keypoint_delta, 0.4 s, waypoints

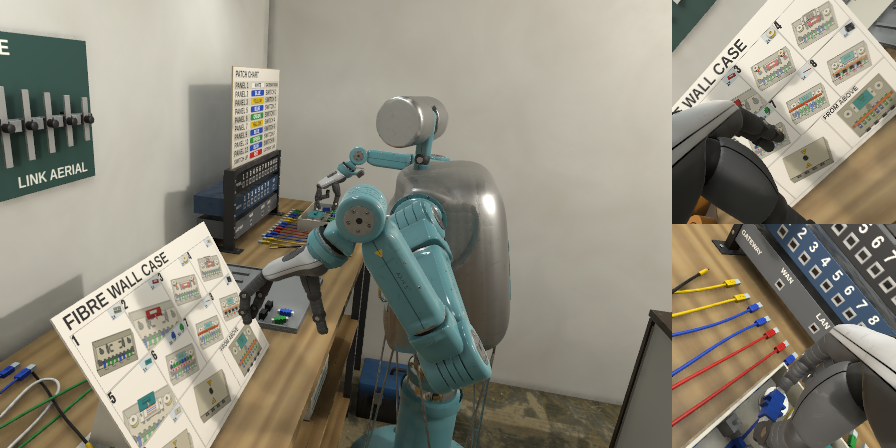R 2 474 1699, 0 100 -1, -100 0 -9, 22, tips 15 21 124, 15 71 125, 6 45 63. L -48 374 665, 0 100 0, 98 0 -22, 96, tips 15 12 123, 21 -106 124, 4 -106 125. Base. Camera 574, 2 30 95, 100 -8 0

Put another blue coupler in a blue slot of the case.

R527510605486500496517501510t501513498i501488498m500500500 L500501500
